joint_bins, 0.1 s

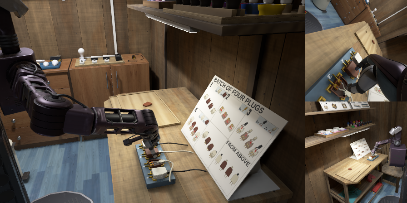R joints 62 93 -82 92 125 -50 -94, 393 -443 62, 24 -17 -96, 35 93 -8, 27, tips 13 12 105, 13 67 105, 5 37 62, -8 34 55, -18 33 50. Torso joints 621. Base. Camera 19 -1019 587, 50 76 -42, 83 -56 -2

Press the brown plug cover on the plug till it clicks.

127 128 127 127 129 129 126 87 128 128 128 128 128 128 128 128 128 128 128 128 128 128 128 128 128 128 128
